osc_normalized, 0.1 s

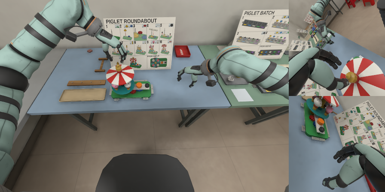R 513 -197 122, 0 0 -100, 70 71 0, 51, tips 13 8 105, 20 71 105, 5 71 106. L 543 129 232, 0 0 -100, 6 100 0, 34, tips 13 -16 104, 20 -63 106, 6 -63 105. Base. Head 1 46. Camera 170 1 518, 54 1 -84, 2 -100 0

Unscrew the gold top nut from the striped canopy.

[0.000, 0.000, 0.000, 0.000, 0.000, 0.000, -0.25, 0.000, 0.000, 0.000, 0.000, 0.000, 0.000, 0.000, 0.000, 0.000, 0.008, -0.002, -0.046, 0.000, 0.000, 0.000, 0.14, 0.000, 0.000, 0.000, 0.000, 0.000, 0.000, 0.000, 0.000, 0.000, 0.000, 0.000, 0.000, 0.000, 0.000]
